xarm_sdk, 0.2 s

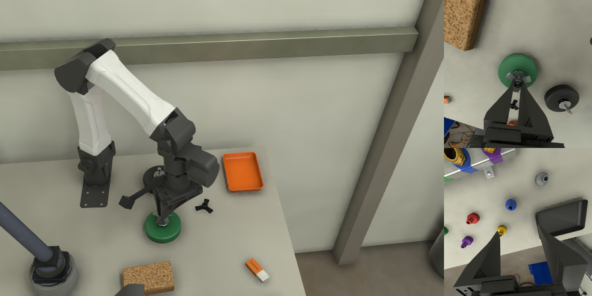R 398 -297 127, -1 4 -100, 2 100 4, 75. L 238 129 62, 0 0 -100, -44 90 0, 15. Camera 293 -583 1014, 8 69 -71, 100 -7 4
right.set_servo_cartesian([398.1, -297.1, 127.4, 177.5, -0.9, 178.7])
right.set_gripper_position(850)
left.set_servo_cartesian([237.9, 129.4, 61.5, -179.8, -0.1, -153.7])
left.set_gripper_position(166)

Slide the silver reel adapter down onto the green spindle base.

right.set_servo_cartesian([398.1, -296.9, 127.5, 177.5, -0.9, 178.7])
left.set_servo_cartesian([238.0, 129.3, 53.6, -179.7, 0.0, -153.7])
left.set_gripper_position(52)
